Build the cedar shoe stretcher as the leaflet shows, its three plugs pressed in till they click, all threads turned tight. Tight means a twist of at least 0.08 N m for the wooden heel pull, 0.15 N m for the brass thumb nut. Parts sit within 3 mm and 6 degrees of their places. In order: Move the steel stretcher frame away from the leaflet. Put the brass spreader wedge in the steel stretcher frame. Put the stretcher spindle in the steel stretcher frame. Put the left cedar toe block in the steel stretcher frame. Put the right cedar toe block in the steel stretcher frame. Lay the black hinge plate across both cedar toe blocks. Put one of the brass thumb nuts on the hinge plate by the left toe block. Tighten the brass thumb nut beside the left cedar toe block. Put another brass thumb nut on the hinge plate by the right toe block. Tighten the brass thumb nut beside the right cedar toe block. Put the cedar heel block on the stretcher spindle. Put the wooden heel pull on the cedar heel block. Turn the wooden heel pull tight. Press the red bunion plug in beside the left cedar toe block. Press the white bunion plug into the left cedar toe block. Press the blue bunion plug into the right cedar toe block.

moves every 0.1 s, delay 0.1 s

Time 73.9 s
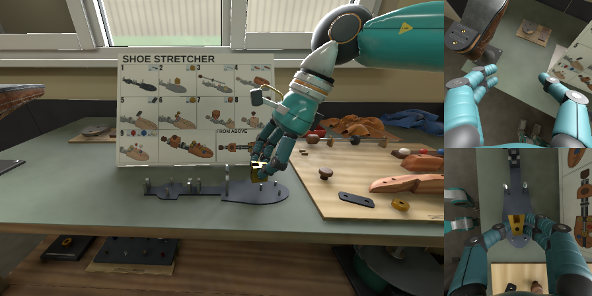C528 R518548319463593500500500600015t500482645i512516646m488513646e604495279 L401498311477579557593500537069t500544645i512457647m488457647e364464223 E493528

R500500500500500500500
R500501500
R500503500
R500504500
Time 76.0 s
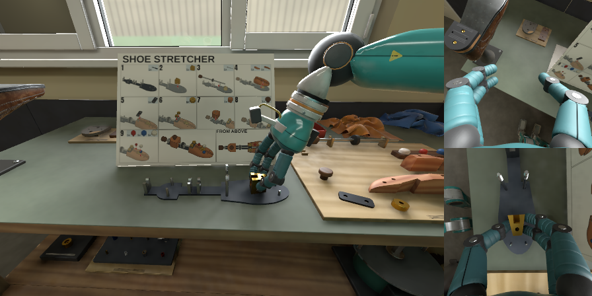C528 R518555319463593501500499600018t500481645i512517646m488514646e603498279 L401499311477579557593500537069t500544645i512457647m488457647e364464224 E493528

Rt500497500i500504500m500504500
Rt500493500i500508500m500511500
hold
hold
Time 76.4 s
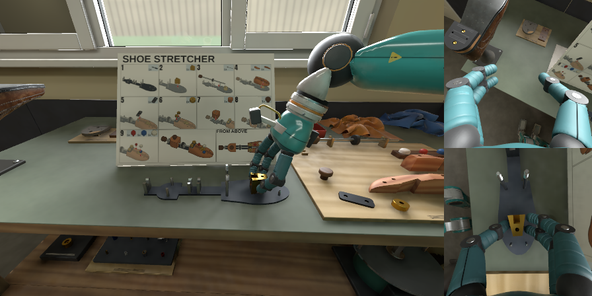C528 R518555319463593501500499600031t500475645i512524646m488522646e603499278 L401498311477579557593500537069t500544645i512457647m488457647e364464223 E493528

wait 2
Rm500501500
hold
R500498500
R500494500
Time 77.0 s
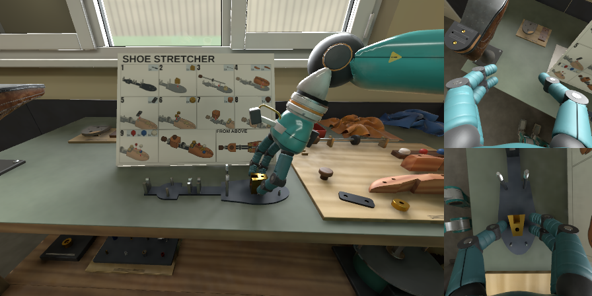C528 R518555319463593501500499600036t500473645i512526646m488526646e603498278 L401498311477579557593500537069t500544645i512457647m488457647e364464223 E493528

R500489500
R500483500
R500480500
R500479500
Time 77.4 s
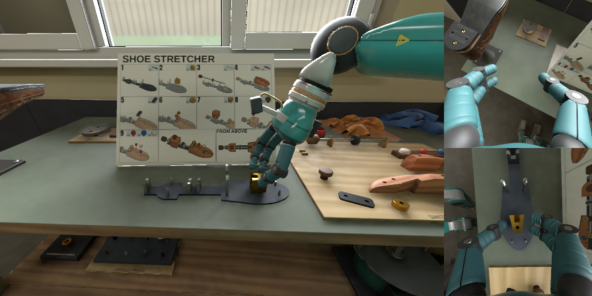C528 R518548319463593501501499600036t500473645i512526646m488526646e604495279 L401498311477579557593500537069t500544645i512457647m488457647e364464223 E493528

R500484500
R500492500
hold
hold
